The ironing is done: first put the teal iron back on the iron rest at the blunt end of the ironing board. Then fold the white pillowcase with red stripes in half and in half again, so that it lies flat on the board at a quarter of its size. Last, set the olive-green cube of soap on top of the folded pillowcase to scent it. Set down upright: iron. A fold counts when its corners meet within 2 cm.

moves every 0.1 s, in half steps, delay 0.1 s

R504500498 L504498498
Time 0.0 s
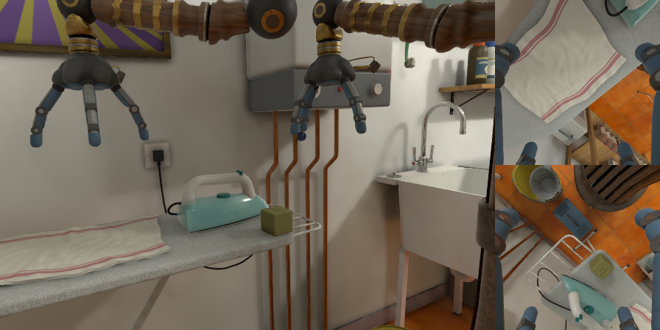C509 R555506457500600500411500454195t500390679i609500679m500609679r391500679e626461383 L414506427500600500589500545195t500610679i610500679m500390679r390500679e518442427

Re506506517
Re522514535
Re531518546
Re531518550
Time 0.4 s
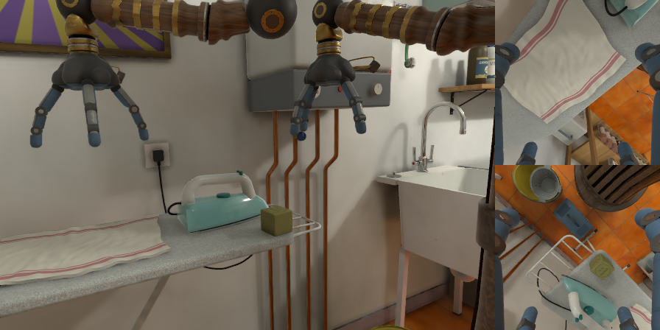C509 R555506457500600500411501454195t500390679i609500679m500609679r391500679e628463386 L414506427500600500589500546195t500610679i610500679m500390679r390500679e518442427

Re529516551
Re529514551
Re527512549
Re523510547
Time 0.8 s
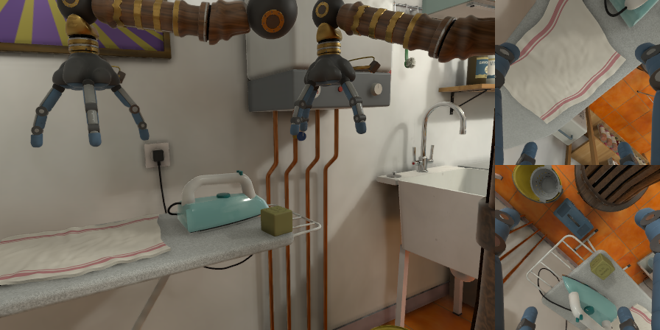C509 R555506457500600500411501454195t500390679i609500679m500609679r391500679e635466396 L414506427500600500589500545195t500610679i610500679m500390679r390500679e518442427

R504498498e521508545
Re515506534
hold
hold
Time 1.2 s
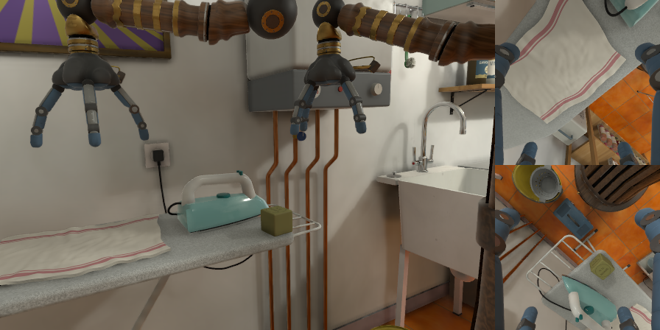C509 R555506457500600500411500454195t500390679i609500679m500609679r391500679e639468403 L414506427500600500589500545195t500610679i610500679m500390679r390500679e518442427

L502496498
Le496510485
Le494524465
Le493530453
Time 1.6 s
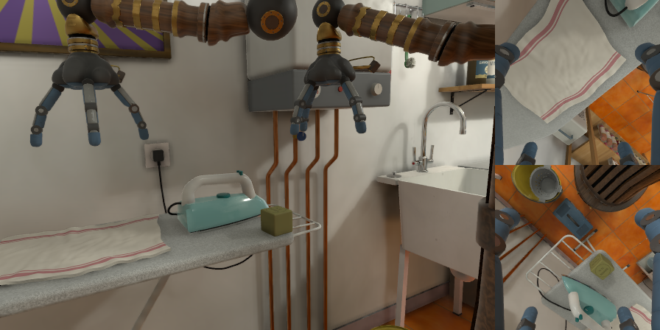C509 R555506457500600500411500454195t500390679i609500679m500609679r391500679e639468403 L414505427500600500589500545195t500610679i610500679m500390679r390500679e518443426

Le491528453
Le489526455
Le489524457
Le488520459
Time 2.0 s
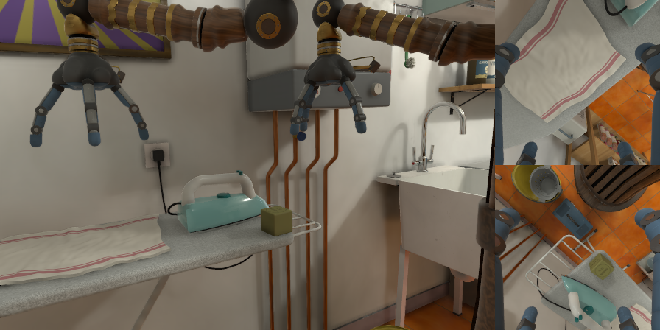C509 R555506457500600500411500454195t500390679i609500679m500609679r391500679e639468403 L414506427500600499589500546195t500610679i610500679m500390679r390500679e516450415

Le488518459
Le486516460
Le486512462
Le485510466
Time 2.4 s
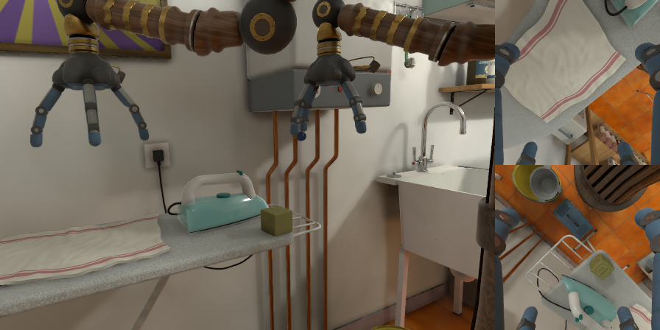C509 R555506457500600500411500454195t500390679i609500679m500609679r391500679e639468403 L414506427500600499589500546195t500610679i610500679m500390679r390500679e514454406

Le487510466
Le485510468
Le487508470
Le487506472
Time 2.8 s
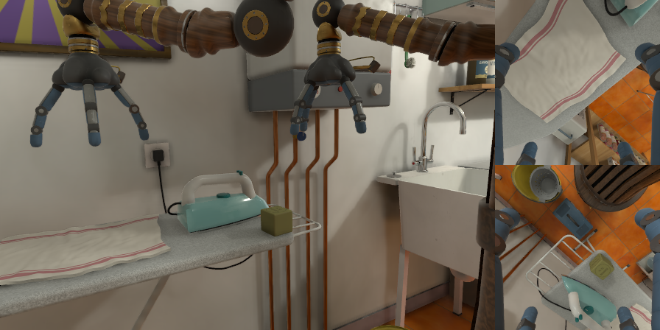C509 R555506457500600500411500454195t500390679i609500679m500609679r391500679e639468403 L414506427500600499589500546195t500610679i610500679m500390679r390500679e512457398

Le487504472
Le487504472
hold
Le493500491
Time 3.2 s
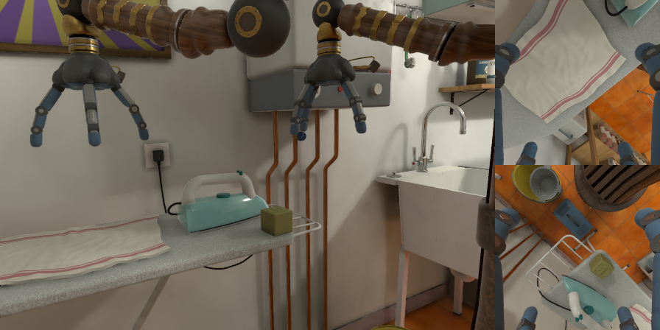C509 R555506457500600500411500454195t500390679i609500679m500609679r391500679e639468403 L414506427500600500589500545195t500610679i610500679m500390679r390500679e509458391

hold
hold
hold
L504498500
L502500502500502500500
